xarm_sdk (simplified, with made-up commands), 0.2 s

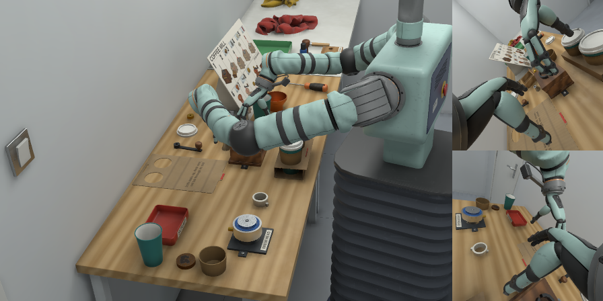R 462 -8 204, -23 21 -95, 67 74 0, 81, tips 13 -11 103, 18 89 104, 4 89 105. L 559 73 194, 0 -4 -100, -37 93 -3, 81, tips 12 10 103, 18 -89 104, 3 -89 105. Base. Camera -322 1490 1182, 44 -72 -54, -87 -48 -6
right.set_servo_cartesian([461.9, -7.6, 204.5, 179.8, -18.3, 137.9])
right.set_gripper_position(850)
right.move_thumb(12.9, -10.6, 103.1)
right.move_index(18.0, 89.0, 103.9)
right.move_middle(3.7, 89.3, 105.3)
left.set_servo_cartesian([559.1, 72.8, 194.4, -178.0, -0.8, -158.2])
left.set_gripper_position(850)
left.move_thumb(12.5, 10.4, 102.9)
left.move_index(17.6, -89.4, 103.9)
left.move_middle(3.4, -89.5, 105.4)
base.move(0.0, 0.0, 0.0)

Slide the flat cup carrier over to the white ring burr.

right.set_servo_cartesian([461.8, -7.9, 204.5, 179.7, -18.4, 137.9])
right.move_thumb(12.8, -11.3, 103.0)
right.move_index(17.9, 89.1, 103.9)
right.move_middle(3.8, 89.5, 105.3)
left.set_servo_cartesian([567.7, 54.3, 197.7, -179.4, 0.1, -164.2])
left.set_gripper_position(848)
left.move_thumb(12.4, 10.4, 102.9)
left.move_middle(3.4, -89.7, 105.4)
